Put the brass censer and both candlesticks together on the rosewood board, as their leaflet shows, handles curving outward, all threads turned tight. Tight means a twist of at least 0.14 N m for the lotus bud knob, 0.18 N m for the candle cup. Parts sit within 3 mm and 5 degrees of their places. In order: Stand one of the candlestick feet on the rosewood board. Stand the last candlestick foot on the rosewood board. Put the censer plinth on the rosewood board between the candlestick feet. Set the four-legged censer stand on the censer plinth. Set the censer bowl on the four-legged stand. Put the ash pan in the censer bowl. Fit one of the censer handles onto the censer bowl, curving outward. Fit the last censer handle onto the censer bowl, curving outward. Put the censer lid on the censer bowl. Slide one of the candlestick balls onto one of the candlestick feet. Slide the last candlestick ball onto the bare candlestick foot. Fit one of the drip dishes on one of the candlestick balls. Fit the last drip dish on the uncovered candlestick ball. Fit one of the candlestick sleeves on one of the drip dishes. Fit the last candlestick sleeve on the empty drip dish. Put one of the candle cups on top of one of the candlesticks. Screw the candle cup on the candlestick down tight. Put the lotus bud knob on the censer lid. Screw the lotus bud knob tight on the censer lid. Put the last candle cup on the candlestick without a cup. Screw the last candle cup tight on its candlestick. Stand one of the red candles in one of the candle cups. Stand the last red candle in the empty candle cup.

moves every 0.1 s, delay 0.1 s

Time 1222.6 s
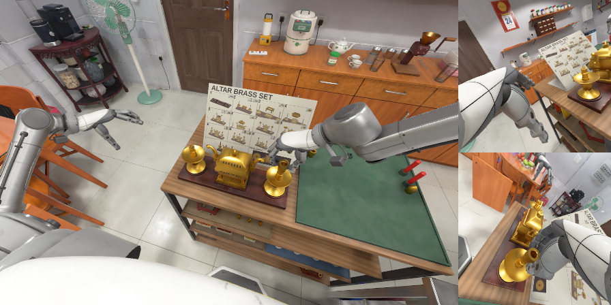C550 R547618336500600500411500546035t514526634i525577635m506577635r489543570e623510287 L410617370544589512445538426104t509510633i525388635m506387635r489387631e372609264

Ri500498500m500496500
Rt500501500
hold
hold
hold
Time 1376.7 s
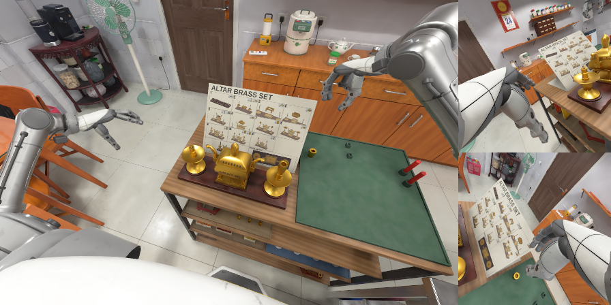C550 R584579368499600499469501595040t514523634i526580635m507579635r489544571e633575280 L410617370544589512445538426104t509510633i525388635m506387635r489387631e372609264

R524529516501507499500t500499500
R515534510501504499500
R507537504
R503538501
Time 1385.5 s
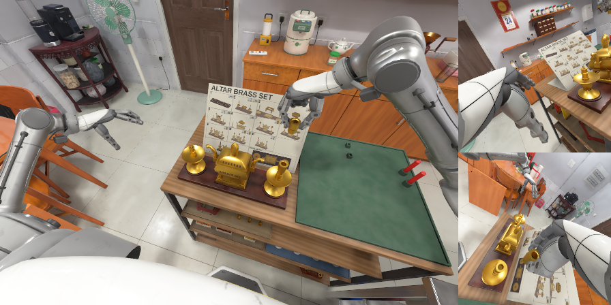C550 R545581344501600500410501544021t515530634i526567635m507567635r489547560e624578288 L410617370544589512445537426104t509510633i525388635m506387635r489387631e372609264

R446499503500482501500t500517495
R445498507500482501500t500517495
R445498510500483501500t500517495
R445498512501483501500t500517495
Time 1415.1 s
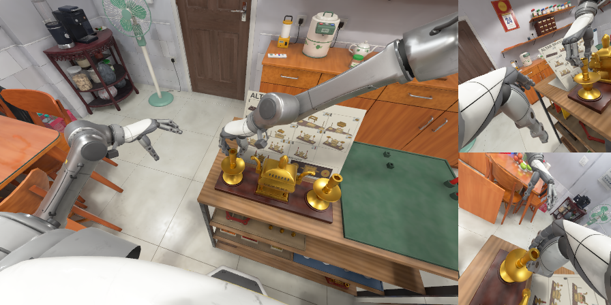C550 R506618348500600499415501553021t515531634i526569635m507567635r489547560e585509309 L448618358544589512444537426104t509510633i525388635m506387635r489387631e382621260

R505500501501558498500t499514496e429468489
R506501500501557498500t499514496e443486494
R505501499502557498500t499513496e458501500
R503500498502557498500t499513496e474516507
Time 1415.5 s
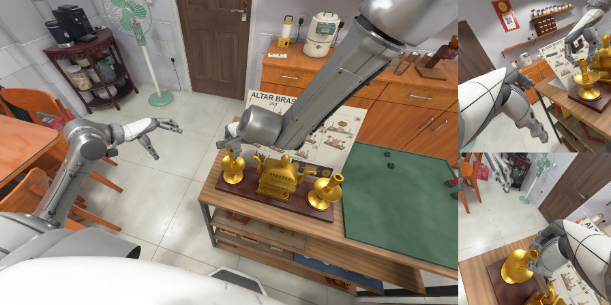C550 R507617349498600499483501598021t515531634i526569635m507567635r489547560e559493305 L449617358544589512445538426104t509510633i525388635m506387635r489387631e383621261

R502501497501557498500t499513496e489531515
R501501496500557498500t499514496e497543520
R501500496499555498500t498514496e488537515
R501500496499547498500t498514496
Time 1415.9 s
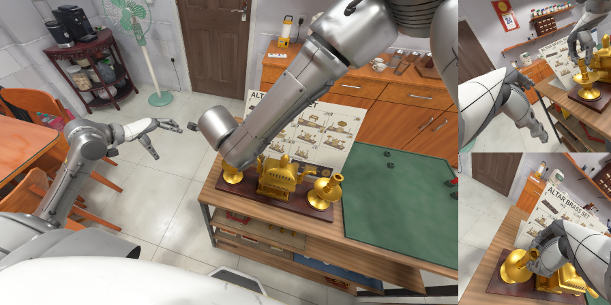C550 R508617349498600501561500579021t515531634i526569635m507567635r489547560e554504310 L449617358544589512445538426104t509510633i525388635m506387635r489387631e383621261

R499500496500535499500t498514496
R500500497500519499500t498514496
R501499498500507499500t498514496
Rt498514496
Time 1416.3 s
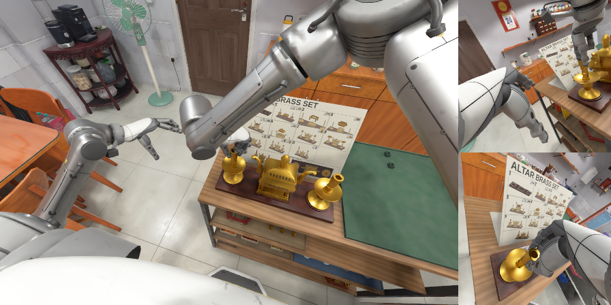C550 R508617347500600500592500539021t515531634i526569635m507567635r489547560e548511312 L449617358544589512445538426104t509510633i525388635m506387635r489387631e383621261

Rt498514496
Rt498514496
Rt498514496
Rt499510498i499495499m500497499
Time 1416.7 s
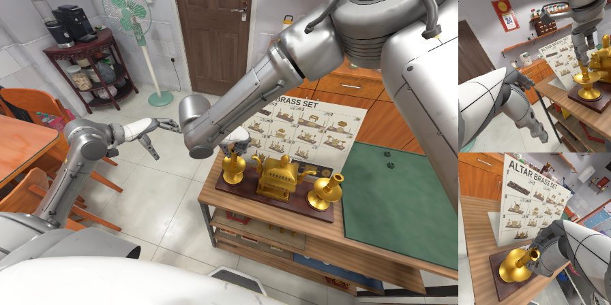C550 R508617347500600500593500537021t515531634i526569635m507567635r489547560e548511312 L449617358544589512445538426104t509510633i525388635m506387635r489387631e383621261

Rt499503500i500498500m500499500
Rt500499500i500501500m500501500
hold
Ri500501500m500501500
Rt500500499i500501500m500501500
Rt500498500i500503500m500503500
Ri500502500m500504500
Rt500498500i500501500m500502500
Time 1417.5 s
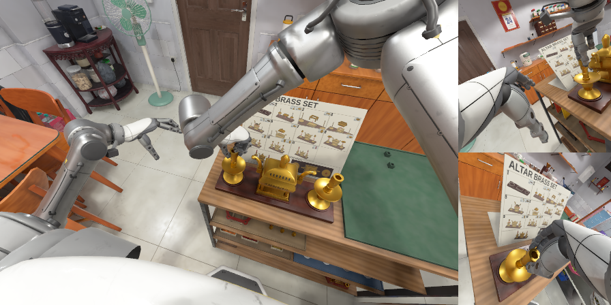C550 R508617348500600500593500537027t515528634i526572635m507570635r489547560e547511312 L449617358544589512445538426104t509510633i525388635m506387635r489387631e383621261

Rt500499500m500503500r500498503
R501500499500498500500i500501500r500497507
R501500499500488500500r500497507
R501499499500474500500r500499506
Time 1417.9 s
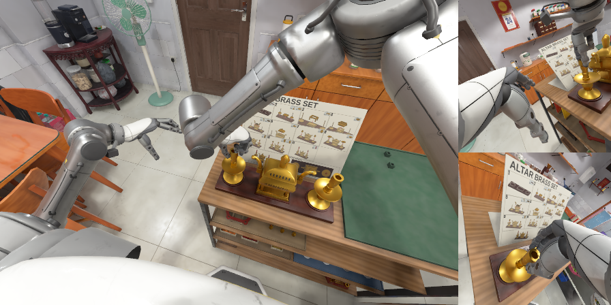C550 R508617348500600500592500540030t515527634i526573635m507574635r489544565e548511312 L449617358544589512445538426104t509510633i525388635m506387635r489387631e383621261

R501498499500460501500r500500504
R501499498500449501500r500500503e542498502
R501499498500444501500
R501500499500443501500r500500501
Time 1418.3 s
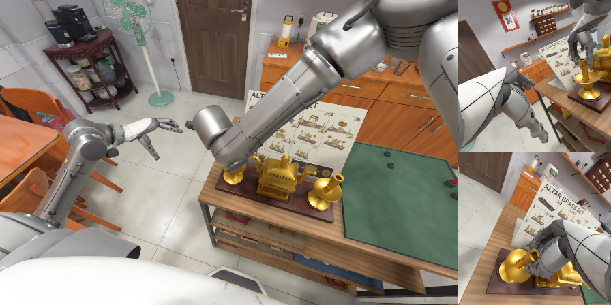C550 R508617348501600500551500586031t515527634i526574635m507574636r489543571e558508312 L449617358544589512445538426104t509510633i525388635m506387635r489387631e383621261

R501500499500444501500
R500499498500443501500e554507494
R500499498500443502500
R501499499499443502500e540507492
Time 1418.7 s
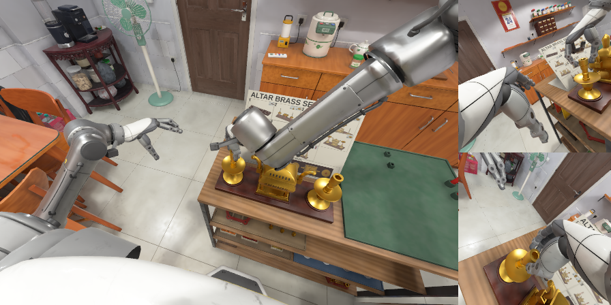C550 R507617348501600500461500592031t515527634i526574635m507574636r489544571e584510310 L449617358544589512445538426104t509510633i525388635m506387635r489387631e383621261

R502500499499443501500
R501499499500444502500
R500499499499444502500
R501499500499443501500e486508507
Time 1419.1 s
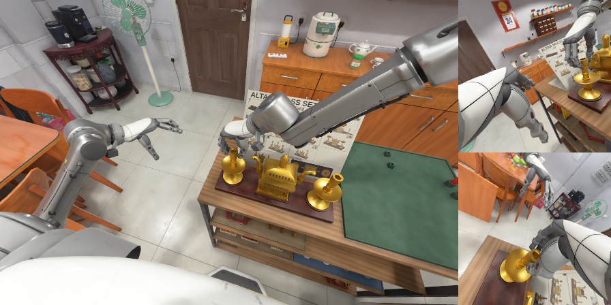C550 R507618348501600501410500543031t515527634i526574635m507574636r489544571e590511308 L448617358544589512445538426104t509510633i525388635m506387635r489387631e383621261

R501498499499443501500
R502499499499444500500t500501500
R502499499499444500500
R501500499499443499500
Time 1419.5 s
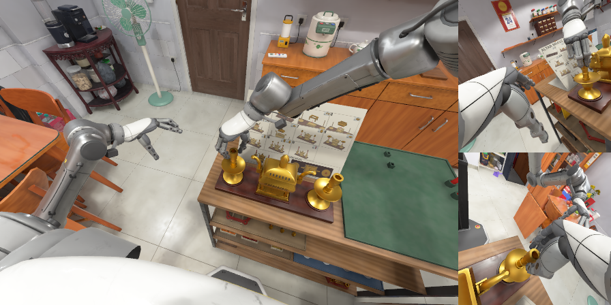C550 R507617348500600501408500462031t515527634i526574635m507574636r489544571e582515312 L448617358544589512445537426104t509510633i525388635m506387635r489387631e383621261

R499499498499443499500e460538514
R499499498499443499500e462542511
R502500499499444499500
R501499498500444498500
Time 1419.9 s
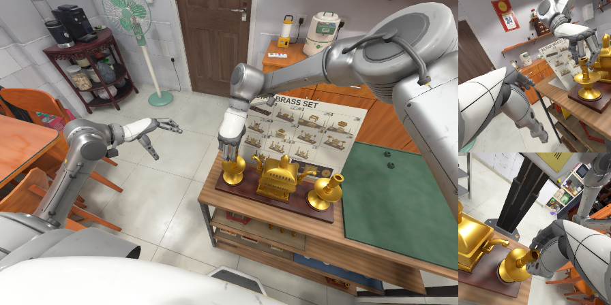C550 R507617347499600501467500406030t515527634i526574635m507574636r489544571e567528317 L449617358544589512445537426104t509510633i525388635m506387635r489387631e383621260

R499498498500444498500
R499499497500443498500
R500499497500443499500e472504497
R501499498500443499500e488507499
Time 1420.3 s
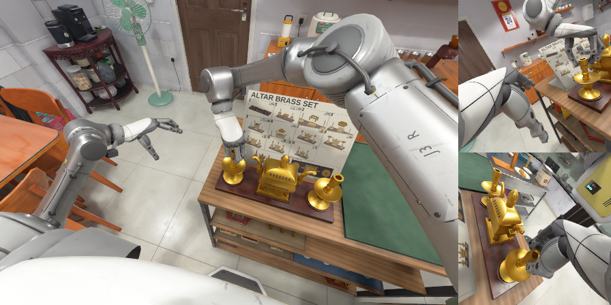C550 R507617347499600500547500412030t515527634i526574635m507574636r489544571e549530317 L449617358544589512445538426104t509510633i525388635m506387635r489387631e383621260

R502499500500444499500e492500499
R501499499501444499500
R500498498501443499500
R500497498501445499500
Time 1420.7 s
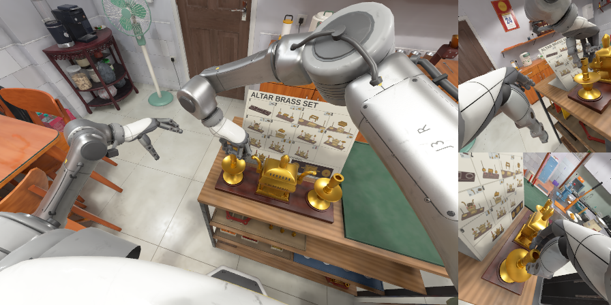C550 R508618347499600500597501475031t515527634i526574635m507574636r489544571e546528316 L449617358544589512445537426104t509510633i525388635m506387635r489387631e383621260

R500498498501454499500
R500498499500465500500
R500499499500481500500
R501499499500494500500
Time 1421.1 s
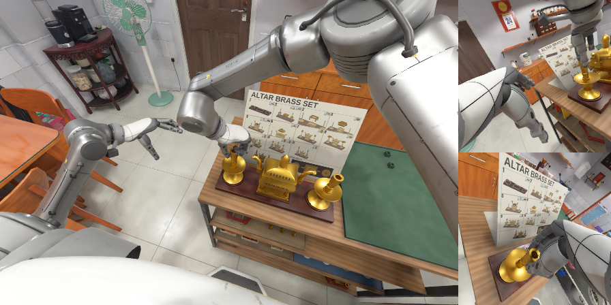C550 R508617348500600500593500536030t515527634i526574635m507574636r489544571e548517314 L449617358544589512445538426104t509510633i525388635m506387635r489387631e383621261

hold
hold
hold
hold
R500498499t501503500i500498500m499496500
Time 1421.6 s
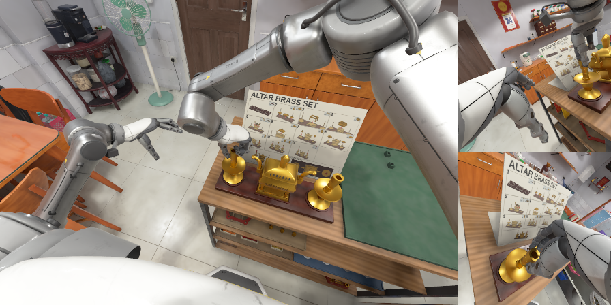C550 R508617348500600500593500537030t515527634i526574635m507574636r489544571e548516314 L449617358544589512445538426104t509510633i525388635m506387635r489387631e383621261

Rt501505500i500496500m499494500
hold
Rt500499500i500496500m500494500
Ri500496501m500499500
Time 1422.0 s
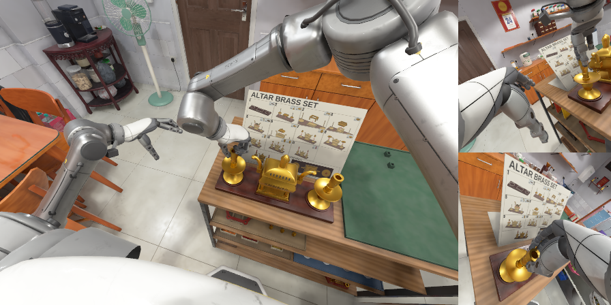C550 R507617348500600500593500537024t515530634i526570635m506569636r489544571e548516314 L449617358544589512445538426104t509510633i525388635m506387635r489387631e383621261

Rt500505499i500499500m500498499
Rt501511498i499498499m500496498r500500498
R500500498t501516496i499495498m500493497r500500497
Rt501515496i499494498r500500497
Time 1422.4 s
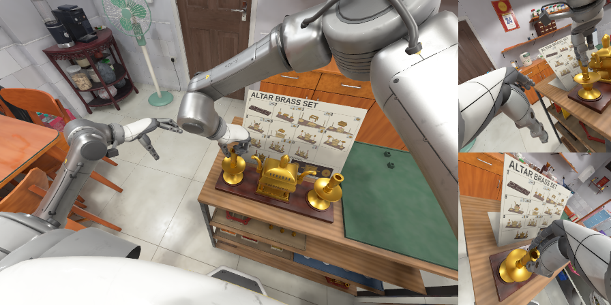C550 R507617348500600500593500537022t515530634i526570635m507568636r489544570e548516314 L449617358544589512445538426104t509510633i525388635m506387635r489387631e383621261

R501501499500502500500t501514497i499493498m500492497r500500497
R501501499500512500500t501514497r500500497
R501500499500526500500t501514496r500500497
R501501499501541500500t501514496r500501497
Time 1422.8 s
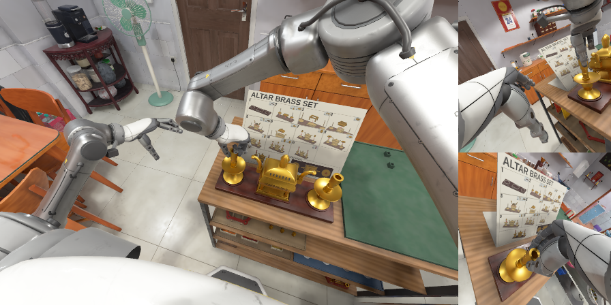C550 R507617348500600500598500519021t515531634i526569635m507567635r489544566e547519315 L449617358544589512445538426104t509510633i525388635m506387635r489387631e383621261

R501501499501551500500t501514496r500501497
R500500499500556500500t501514496r500501497
R500501499500557501500t501514496r500501497
R501501499500557501500t500514496
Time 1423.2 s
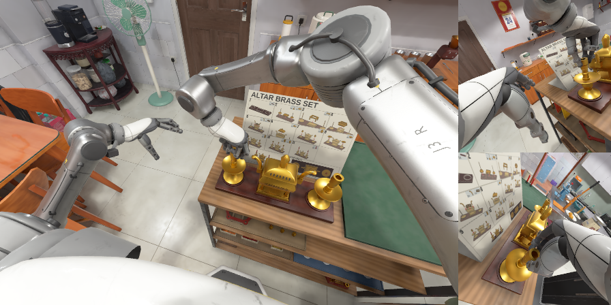C550 R507617348500600500589500454021t515531634i526569635m507567635r489545562e546528316 L449617358544589512445538426104t509510633i525388635m506387635r489387631e383621261

R501500499500557500500t500514496r500501499
R501500499500557500500t500514496r500501499
R501501499500556501500t500514496
R501501499500557501500t500514496
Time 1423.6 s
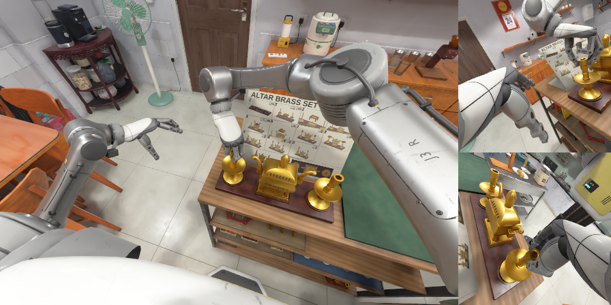C550 R507617348501600500526500403021t515531634i526569635m507567635r489546560e554540318 L449617358544589512445538426104t509510633i525388635m506387635r489387631e383621261

R501500499500557501500t500514496
R501500499500557501500t500514496
R501500499500558501500t500514496
R502500499500558502500t500514496
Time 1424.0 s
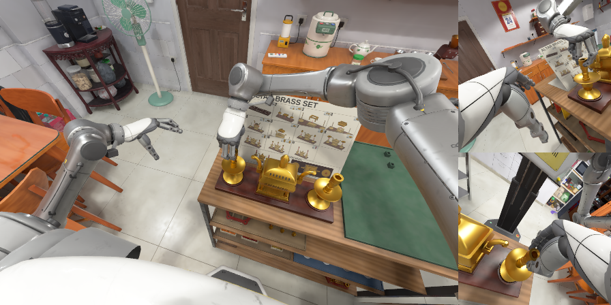C550 R507617348502600500446501416021t515531634i526569635m507567635r489546560e574543318 L449617358544589512445538426104t509510633i525388635m506387635r489387631e383621261

R502500499500557502500t500514496
R502500499500557502500t500514496e543480485
R501500499501557501500t500514496
R501500498501557501500t500514496
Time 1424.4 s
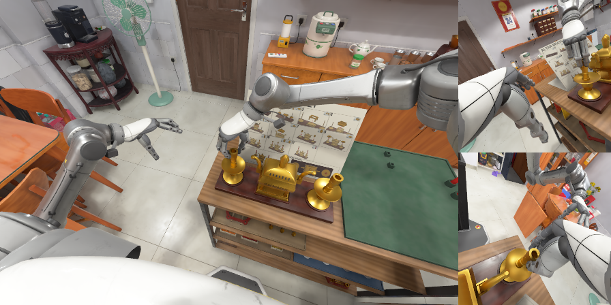C550 R507618348501600500401501484021t515531634i526569635m507567635r489546560e595537312 L448617358544589512445538426104t509510633i525388635m506387635r489387631e383621261

R499500497500557501500t500514496
R498500496500556502500t500515497
R498499497500557501500t500515496i499495499m500494498e415422490
R500499498501557500500t500516496e412444488
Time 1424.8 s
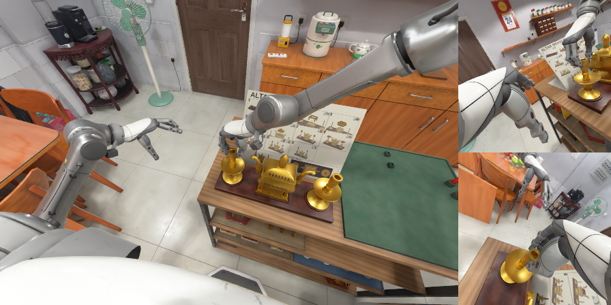C550 R505617348499600499421500561021t515530634i525568635m507566635r489546560e585509309 L448617358544589512445537426104t509510633i525388635m506387635r489387631e382621260

R505501501502558498500t500515496e423466488
R506501500502554498500t500515496e439484491
R507501498501536498500t500515496e462494494
Rt500515496
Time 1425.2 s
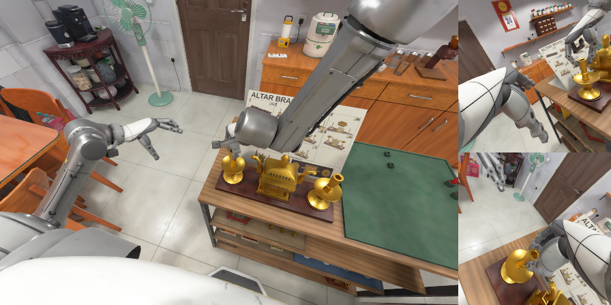C550 R507617348499600499487501599021t515531634i525569635m507567635r489546560e556492305 L449617358544589512445538426104t509510633i525388635m506387635r489387631e383621261

R501500498501503499500t500515496
Rt499515496
Rt499515496
Rt499511497i500496499m499495498
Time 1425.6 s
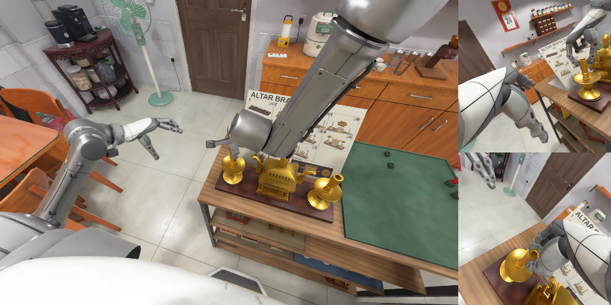C550 R507617348500600500493500600021t515531634i525569635m507567635r489546560e552492304 L449617358544589512445537426104t509510633i525388635m506387635r489387631e383621261

Rt500504499i500499499m500498499
Rt500499500i500501500m501500500
Rm500501500
Rt500499500i500501500m500501500
Rt500499500m500501500
Rt500497500i500503500m500503500
Rt499496500i500503500m500504500
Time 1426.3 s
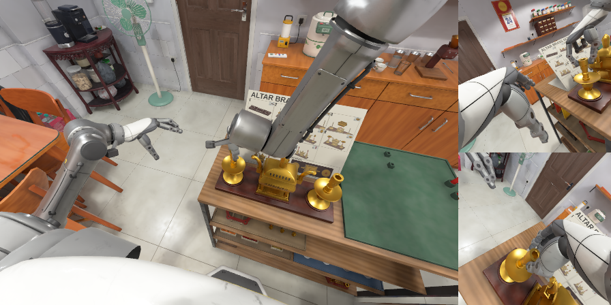C550 R507617348500600500493500600025t515529634i526571635m507569636r489546560e552491303 L449617358544589512445538426104t509510633i525388635m506387635r489387631e383621261

Rt500498500
Rm500503500r500498504
R501499499500498500500t500501500r500499506
R501499499500487500500t500501500r500499506e530510508
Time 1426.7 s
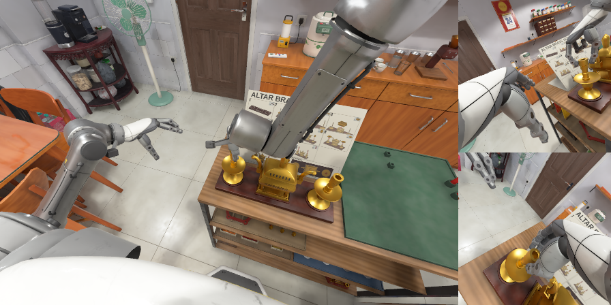C550 R507617348500600500493500600031t515526634i526574635m507574636r489545562e552492304 L449617358544589512445538426104t509510633i525388635m506387635r489387631e383621261

R500499499500474500500r500499506e553520513
R501500500500460501500r500499505
R501500499500449501500r500499504
R502500499500444501500
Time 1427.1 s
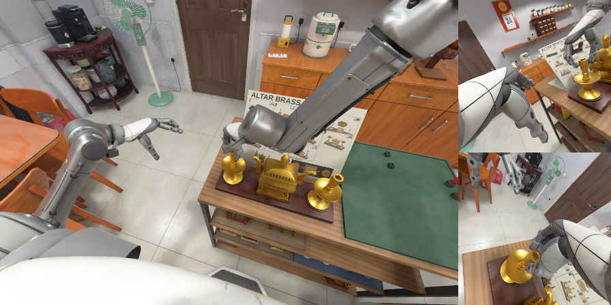C550 R506618348501600500450500587031t515527634i526574635m507574636r489544570e569498307 L449617358544589512445538426104t509510633i525388635m506387635r489387631e383621261

R502499498500443501500t500501500
R502499499499443501500
R502500499499444500500
R502500499499443500500e502546512
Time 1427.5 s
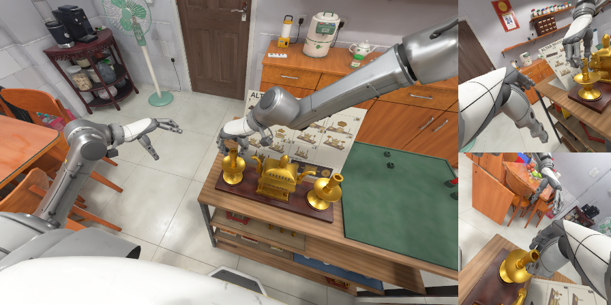C550 R506618348501600501402501522031t515527634i526574635m507574636r489544571e590513309 L448617358544589512445538426104t509510633i525388635m506387635r489387631e383621261

R501500498499443501500
R501500499499443500500
R500499498499443500500
R500499497499444499500e446519513
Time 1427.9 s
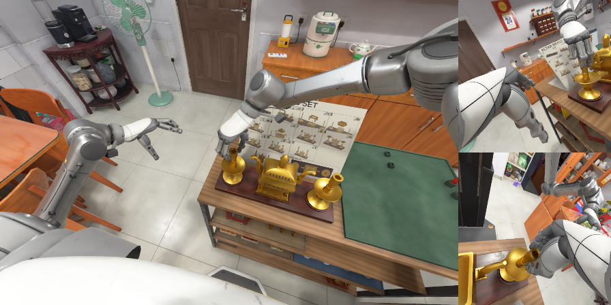C550 R507618348500600501418501442031t515527634i526574635m507574636r489544571e586529314 L448617358544589512445537426104t509510633i525388635m506387635r489387631e383621260

R500499497499444499500
R500498497499443499500
R500499497500443498500
R500499498500443498500e444498497
